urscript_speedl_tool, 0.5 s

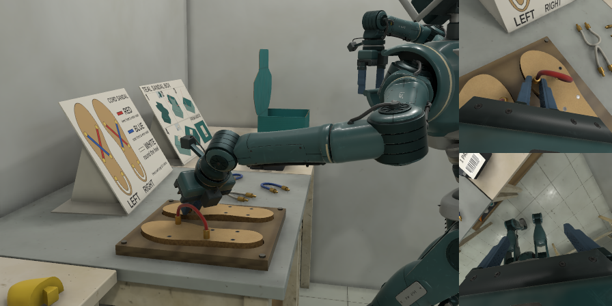R 448 115 1467, 0 100 0, 68 0 74, 110. L -84 329 948, -36 73 58, 85 0 53, 17. Base. Camera 375, 0 21 98, 100 0 0

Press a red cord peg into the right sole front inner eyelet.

speedl(in_tool([0.000, 0.000, 0.000, 0.00, 0.00, 0.00]), a=5) # right
rq_move(0) # right
speedl(in_tool([0.020, -0.001, -0.028, 0.01, -0.85, 0.01]), a=5) # left
rq_move(255) # left
set_base([0.000, 0.000, 0.000])
